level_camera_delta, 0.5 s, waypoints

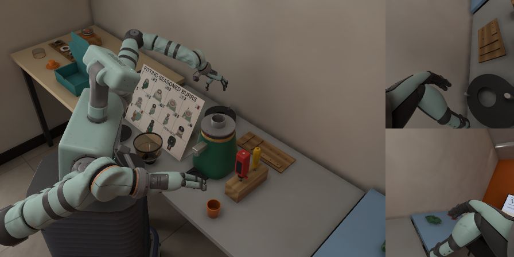R -12 669 564, 44 78 44, 90 -37 -24, 75, tips 13 -5 105, 18 83 106, 3 84 106. L 120 1007 1455, 3 99 15, -100 3 -2, 70, tips 13 2 104, 18 -81 106, 4 -81 105. Base. Camera 1193, 1 66 76, 100 -1 0

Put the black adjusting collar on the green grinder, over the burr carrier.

R500500500500500500500t500500500m500500500 L582619475523505511501t500500501i500500500m500500500 B500500500
